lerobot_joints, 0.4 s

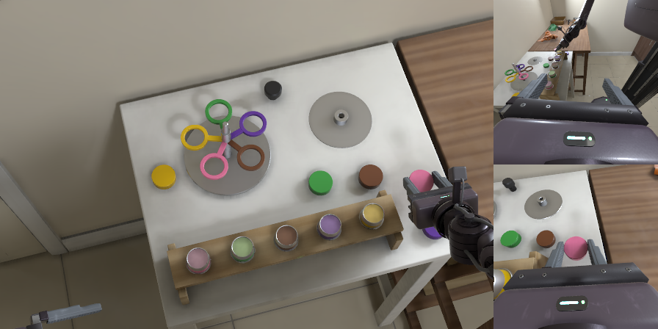R joints 71 100 -131 113 20 -29 -87, 390 -514 56, 71 -29 -65, -37 -93 0, 45. L joints 62 69 -67 107 -56 55 -152, 402 120 287, -27 -91 -32, -94 32 -12, 110. Torso joints 792. Base. Camera 150 45 1323, 33 -22 -92, -57 -82 0
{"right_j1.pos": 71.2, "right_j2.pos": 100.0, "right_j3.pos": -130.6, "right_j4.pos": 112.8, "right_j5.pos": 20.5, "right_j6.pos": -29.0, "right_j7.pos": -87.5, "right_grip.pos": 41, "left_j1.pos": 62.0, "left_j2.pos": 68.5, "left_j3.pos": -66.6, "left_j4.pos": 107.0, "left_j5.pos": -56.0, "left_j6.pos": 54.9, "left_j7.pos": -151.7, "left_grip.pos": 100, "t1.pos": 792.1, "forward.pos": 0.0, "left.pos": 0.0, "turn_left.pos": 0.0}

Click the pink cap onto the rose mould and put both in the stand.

{"right_j1.pos": 68.6, "right_j2.pos": 105.5, "right_j3.pos": -117.6, "right_j4.pos": 128.1, "right_j5.pos": 10.5, "right_j6.pos": -37.5, "right_j7.pos": -89.1, "right_grip.pos": 23, "left_j1.pos": 63.0, "left_j2.pos": 68.6, "left_j3.pos": -67.6, "left_j4.pos": 106.9, "left_j5.pos": -55.4, "left_j6.pos": 55.1, "left_j7.pos": -151.3, "left_grip.pos": 100, "t1.pos": 791.2, "forward.pos": 0.2, "left.pos": 0.0, "turn_left.pos": 0.0}
